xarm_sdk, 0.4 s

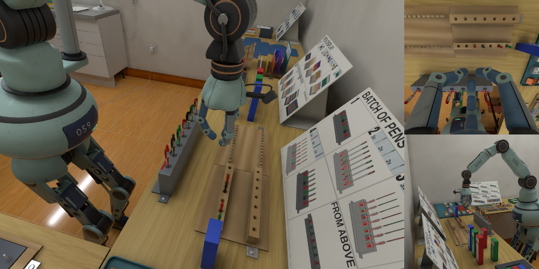R 514 -64 955, 4 0 -100, -51 -86 -2, 17, tips 0 -16 147, 14 9 147, -15 8 146. Base. Camera 548 -459 1270, -15 77 -62, 97 24 6
arm.set_servo_cartesian([513.9, -63.6, 955.1, -178.9, -2.3, -30.6])
arm.set_gripper_position(101)
arm.move_thumb(0.0, -16.0, 146.5)
arm.move_index(14.3, 8.7, 146.8)
arm.move_middle(-14.5, 7.9, 146.3)
base.move(0.0, 0.0, 0.0)

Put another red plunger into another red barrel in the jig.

arm.set_servo_cartesian([548.2, -74.5, 885.2, -180.2, -0.1, -30.5])
arm.set_gripper_position(103)
arm.move_thumb(0.0, -16.3, 146.2)
arm.move_index(13.9, 8.2, 146.1)
arm.move_middle(-14.8, 8.3, 146.1)
